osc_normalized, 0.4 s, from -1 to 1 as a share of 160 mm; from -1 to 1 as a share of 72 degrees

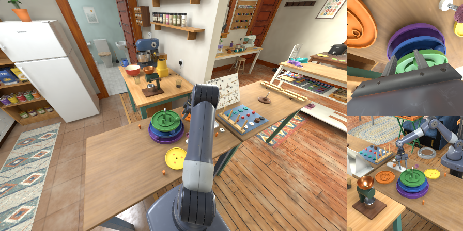R 559 -288 142, 21 32 -92, -84 54 0, 49. Base. Head -30 42. Camera 14 111 749, 65 -37 -67, -49 -87 0

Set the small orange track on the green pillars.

[0.150, -0.493, -0.315, -0.169, 0.116, -0.032, -0.04, 0.000, 0.000, 0.000, 0.000, 0.000]
